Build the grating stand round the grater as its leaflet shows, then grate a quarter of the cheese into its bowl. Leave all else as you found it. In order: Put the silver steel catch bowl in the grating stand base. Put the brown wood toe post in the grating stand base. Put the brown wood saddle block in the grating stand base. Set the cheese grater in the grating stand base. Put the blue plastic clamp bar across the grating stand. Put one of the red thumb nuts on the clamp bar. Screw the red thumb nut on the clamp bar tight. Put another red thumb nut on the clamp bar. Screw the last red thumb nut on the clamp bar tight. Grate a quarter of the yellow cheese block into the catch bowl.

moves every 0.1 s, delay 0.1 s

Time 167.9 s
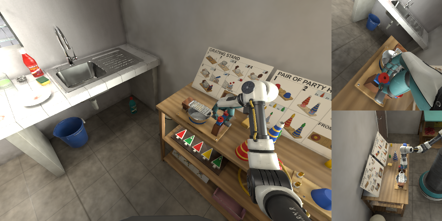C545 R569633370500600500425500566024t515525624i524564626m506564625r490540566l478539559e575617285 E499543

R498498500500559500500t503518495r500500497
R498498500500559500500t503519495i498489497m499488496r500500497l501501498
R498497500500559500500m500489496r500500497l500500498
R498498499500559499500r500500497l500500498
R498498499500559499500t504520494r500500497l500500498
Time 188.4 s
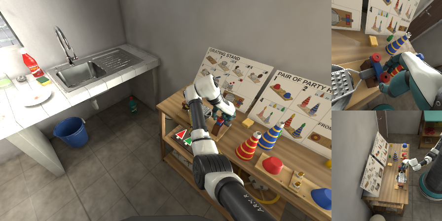C545 R569634370500600500600500499033t515523624i524572625m506571625r490540565l478539559e536613295 E499543

R500498498500443500500
R500498499500443499500l501500500
R500499499500442499500
R499498499501442500500
R499498499500442500500
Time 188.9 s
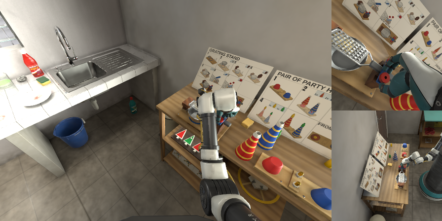C545 R569634370500600500558500582033t515523624i524571625m506571625r490540566l479539560e543625282 E499543

R499498499500442500500
R499498499500442500500t500503500i500496500m500495500
R499498499500442501500
R499498499499442501500t500503501i500496500m500495500
R500498499499443501500t500498500i500496500m500495500
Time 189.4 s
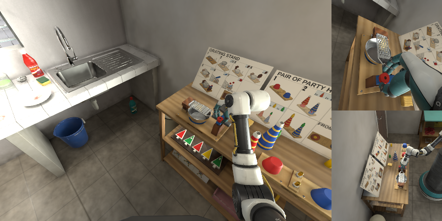C545 R569634370501600500463500593029t515524624i524568625m506567625r490540566l479539560e567624281 E499543

R500498499500450501500i500496500m500495500
R500498499500487502500i500496500m500495500
R499498499500527501500i500495500m500501500
R499498497500552500500t500503500i499499500m500498499
R499498498500557500500t501511499i499496499m500495498r500500498l500500498
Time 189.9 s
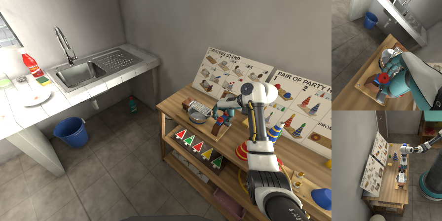C545 R569634370500600500427500569026t515522624i525563626m506562626r490540566l479539560e574618284 E499543

R500498499500558500500t501518496i498493497m500491496r500500497
R500499500500558500500t502519495i498491497m500489495r500500497l501500497
R499499500500558499500t502519495i498490497m500487495r500500497
R499499499500558499500r500500497l501500498
R499499499499559499500r500500497l500500498
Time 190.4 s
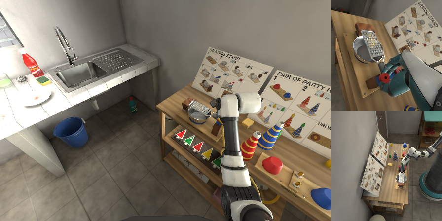C545 R569634370499600501517500599021t515526624i523562625m507563625r490540563l479539557e554627280 E499543

R499499498499558499500r500500497l500500498
R498499498499558499500
R498499498499558500500t501514496i499493498m499490496l500500499
R498499499499557500500t500505499i500498499m500496499r500500501
R497499499499551500500t500499500i500501500m500501500l500500501
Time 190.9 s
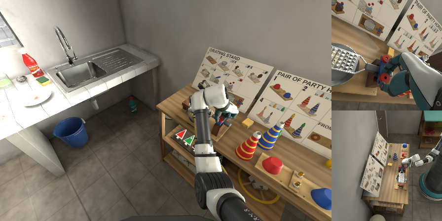C545 R570634370500600501592500539021t515526624i524562625m507563626r491540559l479539554e537620288 E499543

R497499499499514499500t500497500i500503500m500503500
R497499499499473500500t501495500i499505500m500504499
R498499498499448500500i500508500m500507499r500500502l500500502
R499497498500443500500t500499500i500507500m499506499r500501504l500500503
R500498499500443499500t500501500i500503500
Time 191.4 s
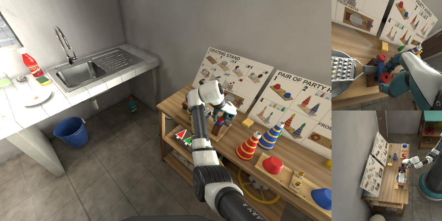C545 R569634370500600500593500536032t515522624i523568625m507569625r491540561l479539555e537619289 E499543

R500498499500442500500m499500500r499500503
R499499500500442500500m500498500l500500502
R499498499500442500500
R499498499500442500500r500500501
R499498499500442501500t500504500i500496500m500496500
